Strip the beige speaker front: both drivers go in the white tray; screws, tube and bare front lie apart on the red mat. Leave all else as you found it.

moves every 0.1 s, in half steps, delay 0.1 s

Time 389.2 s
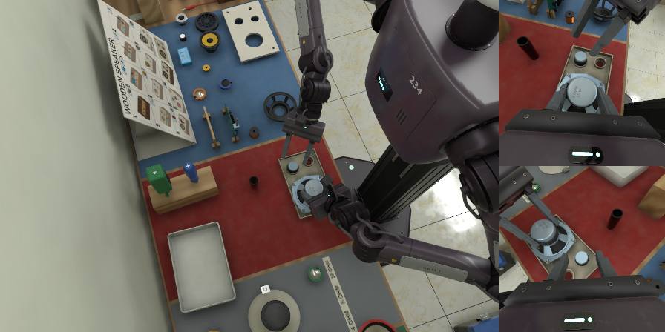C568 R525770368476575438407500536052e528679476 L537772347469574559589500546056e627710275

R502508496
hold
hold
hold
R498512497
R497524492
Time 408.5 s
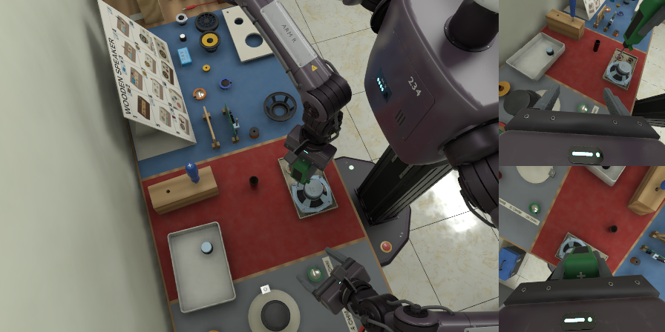C568 R526734343487598482419500559042e492635407 L529737288454571553575500566084e635682253

R518518447499480498500
R512522472497488500500
R506520491
R504516502
R502514503500498500500
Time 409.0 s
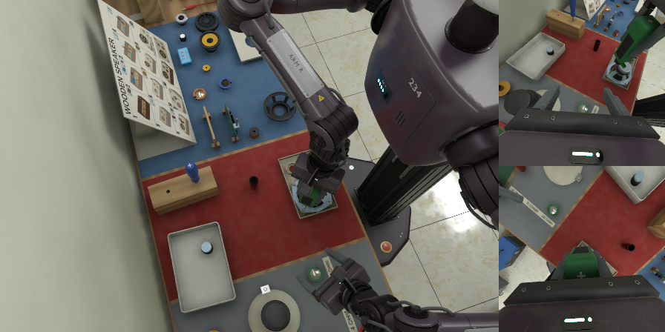C568 R530739330490598480411500545042e494639395 L529737288454571553575500566084e635682253

R501514502
R500516500
hold
R502512503
hold
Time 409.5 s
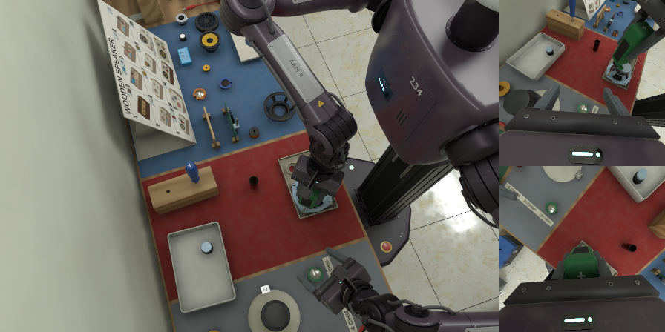C568 R530741330490598481411499545042e494641394 L529737288454571553575500566084e635681253

hold
hold
R501514502
hold
hold
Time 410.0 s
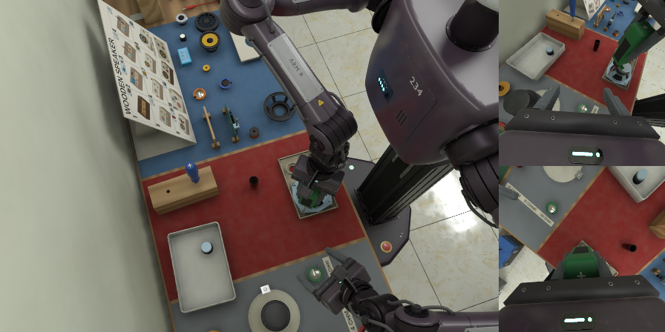C568 R530741330490598481410500545042e494641394 L529737288454571553575500566084e635682253

hold
hold
hold
hold
hold
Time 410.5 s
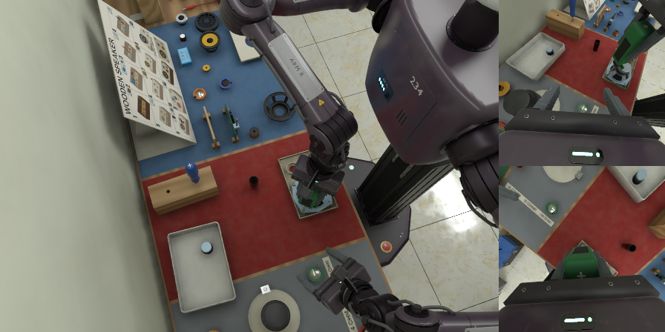C568 R530741330490598481410499545042e494640394 L529737288454571553575500566084e635682253

hold
hold
hold
hold
hold
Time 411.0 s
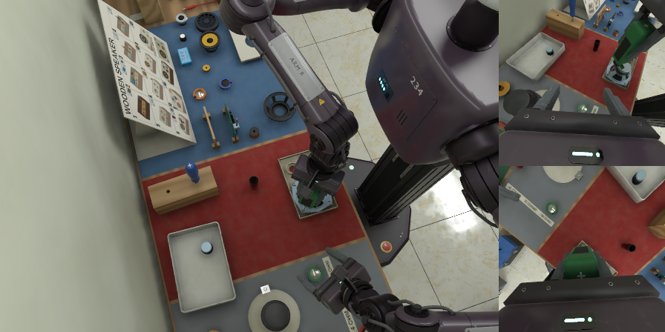C568 R530740330490598481411499545042e494640394 L529737288454571553575500566084e635682253

hold
hold
hold
hold
hold
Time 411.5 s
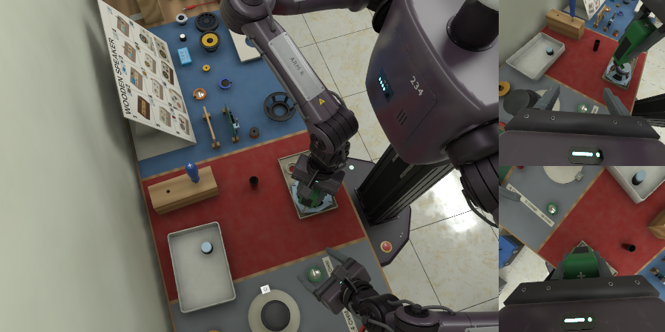C568 R530740330490598481410499545042e494640394 L529737288454571553575500566084e635682253

R502502503
R504482502500498500500
R506468501500492500500
R511466505499484498500
R521476509499476498500
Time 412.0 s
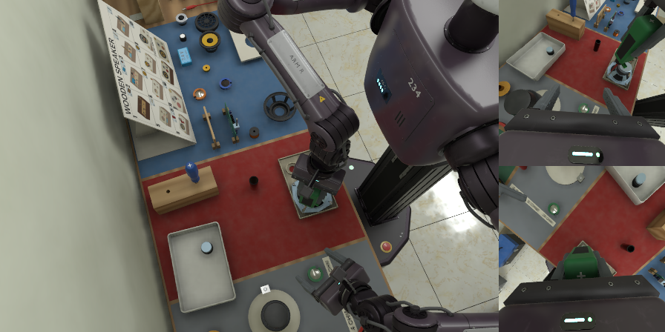C568 R530737330491598481409500542042e494638395 L529737288454571553575500566084e635682253

R529486513499468498500
R531494512499466498500
R535498511498466497500e501494504
R539500513499464496500
R539502516500464497500
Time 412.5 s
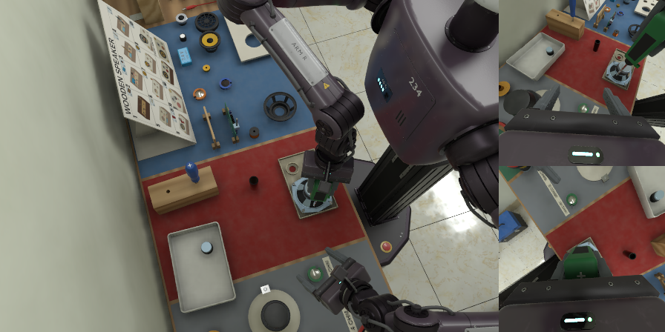C568 R537734332499598478401502514042e494636398 L529737288454571553575500566084e635682253

R538504514499466498500
R538506514498466497500
R531508512499466496500
R525512511500468497500
R518516507502478499500
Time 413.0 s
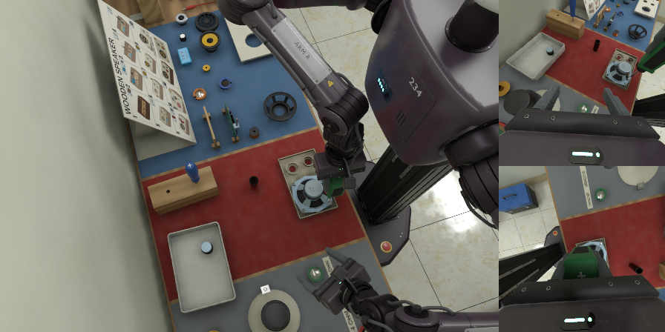C568 R547735335508597478402505483042e494637398 L529737288454571553575500566084e635682253

R509518506500486500500
R505516504
R502514503
R502514503
R502514503
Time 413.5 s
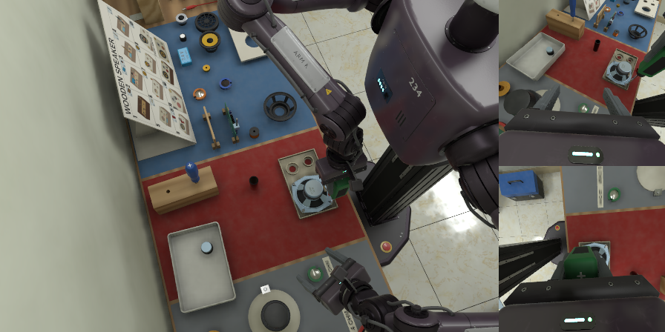C568 R550741336512597480405506468042e494640396 L529737288454571553575500566084e635682253

R504512502
hold
hold
hold
hold
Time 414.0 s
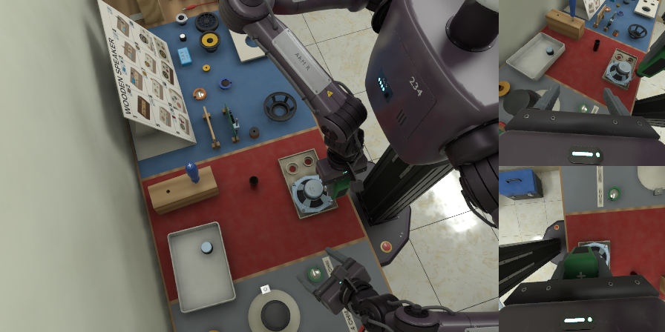C568 R550741336511597481405505468042e494640395 L529737288454571553575500566084e635682253

hold
hold
hold
hold
hold
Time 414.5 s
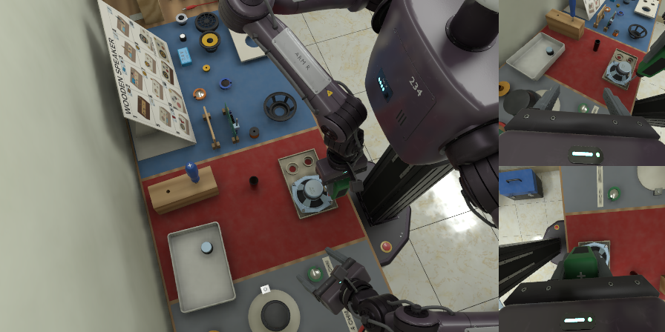C568 R550741336512597481405505468042e494640395 L529737288454571553575500566084e635682253

hold
hold
hold
hold
hold
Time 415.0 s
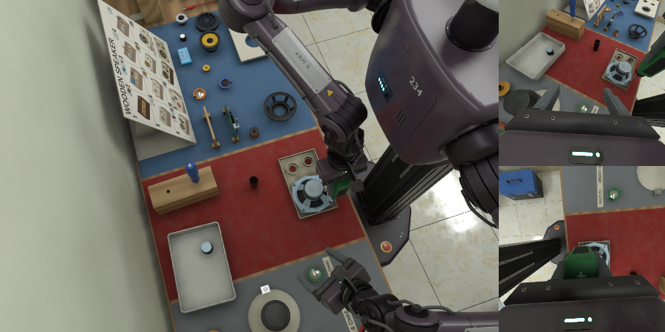C568 R550741336512597481405505468042e494640395 L529737288454571553575500566084e635682253

hold
R502520503
hold
hold
hold
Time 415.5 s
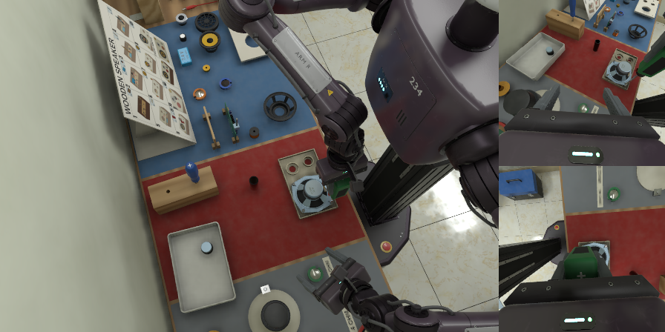C568 R550740336512597481405505468041e494639395 L529737288454571553575500566084e635682253

hold
hold
hold
hold
hold
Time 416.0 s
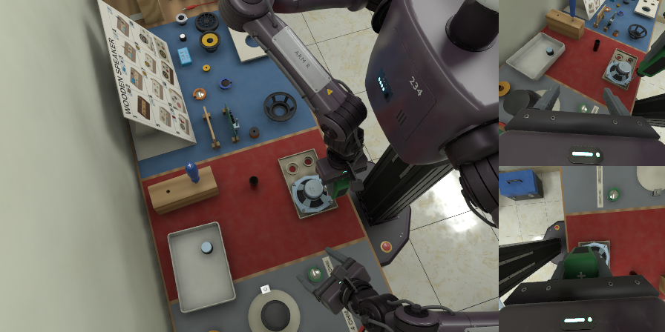C568 R550740336512597481405505468042e494639395 L529737288454571553575500566084e635682253

hold
R502518503
R502500503
R501480504
R497464517
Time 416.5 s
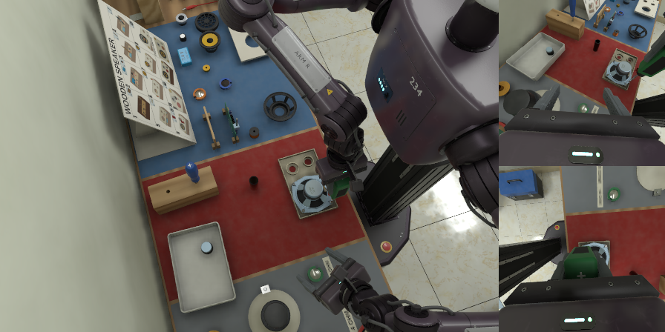C568 R550740336512597481405505468042e494639396 L529737288454571553575500566084e635682253

R493460538
R484476563
R476496582e492486580
R478510575
R484518556
